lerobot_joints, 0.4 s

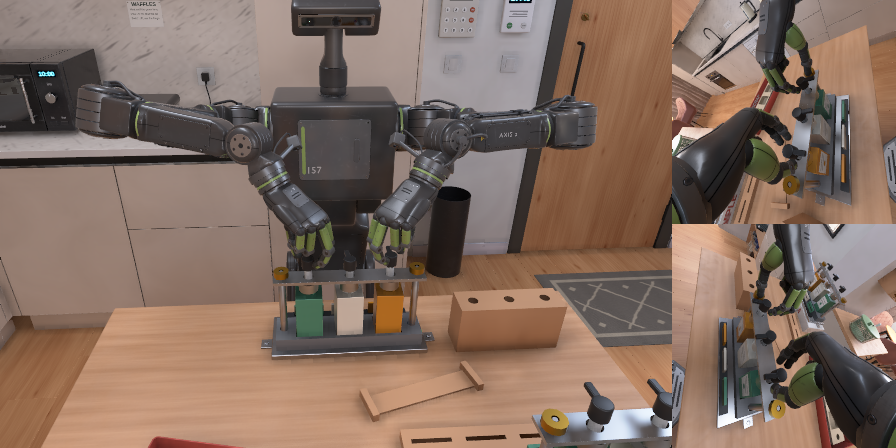R joints 117 44 -106 119 -84 49 -159, 414 -59 203, -2 -1 -100, 56 83 -2, 31, tips 15 24 124, 24 69 126, 7 70 125, -10 41 61, -21 40 56. L joints 108 51 -95 123 92 -57 22, 409 91 205, -1 0 -100, -60 80 0, 30, tips 15 -24 124, 24 -69 125, 6 -69 126, -10 -41 62, -22 -40 56. Torso joints 465. Base. Camera 1160 -41 664, -88 4 -47, 4 100 0
{"right_j1.pos": 116.5, "right_j2.pos": 43.7, "right_j3.pos": -105.6, "right_j4.pos": 119.2, "right_j5.pos": -83.8, "right_j6.pos": 49.2, "right_j7.pos": -158.8, "right_grip.pos": 32, "right_thumb_x.pos": 14.9, "right_thumb_y.pos": 23.9, "right_thumb_z.pos": 124.2, "right_index_x.pos": 24.1, "right_index_y.pos": 69.1, "right_index_z.pos": 125.5, "right_middle_x.pos": 6.6, "right_middle_y.pos": 70.3, "right_middle_z.pos": 125.1, "right_ring_x.pos": -10.0, "right_ring_y.pos": 40.9, "right_ring_z.pos": 61.5, "right_little_x.pos": -21.5, "right_little_y.pos": 39.7, "right_little_z.pos": 55.5, "left_j1.pos": 108.3, "left_j2.pos": 51.4, "left_j3.pos": -95.0, "left_j4.pos": 122.7, "left_j5.pos": 92.1, "left_j6.pos": -56.7, "left_j7.pos": 21.8, "left_grip.pos": 31, "left_thumb_x.pos": 14.8, "left_thumb_y.pos": -24.2, "left_thumb_z.pos": 124.3, "left_index_x.pos": 24.1, "left_index_y.pos": -69.1, "left_index_z.pos": 125.2, "left_middle_x.pos": 6.1, "left_middle_y.pos": -69.4, "left_middle_z.pos": 125.7, "left_ring_x.pos": -9.9, "left_ring_y.pos": -41.0, "left_ring_z.pos": 61.5, "left_little_x.pos": -21.7, "left_little_y.pos": -39.9, "left_little_z.pos": 55.6, "t1.pos": 464.8, "forward.pos": 0.0, "left.pos": 0.0, "turn_left.pos": 0.0}

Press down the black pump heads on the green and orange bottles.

{"right_j1.pos": 118.5, "right_j2.pos": 43.3, "right_j3.pos": -105.0, "right_j4.pos": 118.2, "right_j5.pos": -80.8, "right_j6.pos": 50.3, "right_j7.pos": -160.0, "right_grip.pos": 32, "right_thumb_x.pos": 15.0, "right_thumb_y.pos": 24.3, "right_thumb_z.pos": 124.3, "right_index_x.pos": 24.1, "right_index_y.pos": 69.8, "right_index_z.pos": 125.5, "right_middle_x.pos": 6.6, "right_middle_y.pos": 69.7, "right_middle_z.pos": 125.0, "right_ring_x.pos": -10.0, "right_ring_y.pos": 41.6, "right_ring_z.pos": 64.2, "right_little_x.pos": -21.5, "right_little_y.pos": 39.6, "right_little_z.pos": 58.3, "left_j1.pos": 109.7, "left_j2.pos": 51.1, "left_j3.pos": -93.6, "left_j4.pos": 121.8, "left_j5.pos": 94.7, "left_j6.pos": -58.4, "left_j7.pos": 21.1, "left_grip.pos": 31, "left_thumb_x.pos": 15.0, "left_thumb_y.pos": -24.3, "left_thumb_z.pos": 124.3, "left_index_x.pos": 24.1, "left_index_y.pos": -69.8, "left_index_z.pos": 125.2, "left_middle_x.pos": 5.7, "left_middle_y.pos": -69.8, "left_middle_z.pos": 125.7, "left_ring_x.pos": -9.9, "left_ring_y.pos": -41.1, "left_ring_z.pos": 64.5, "left_little_x.pos": -21.8, "left_little_y.pos": -40.1, "left_little_z.pos": 57.9, "t1.pos": 466.3, "forward.pos": 0.1, "left.pos": 0.2, "turn_left.pos": 0.0}
